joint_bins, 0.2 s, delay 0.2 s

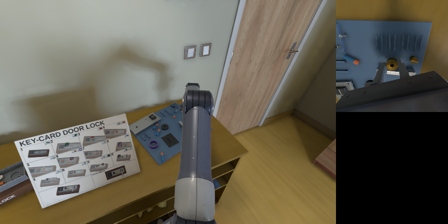R joints 40 68 39 0 73 27, 551 -407 61, 0 1 -100, -92 -39 0, 31. Torso joints 478. Base. Camera 13 105 734, 64 -42 -64, -55 -83 0

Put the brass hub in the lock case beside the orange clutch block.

120 102 164 128 116 131 0 128 128 128 128
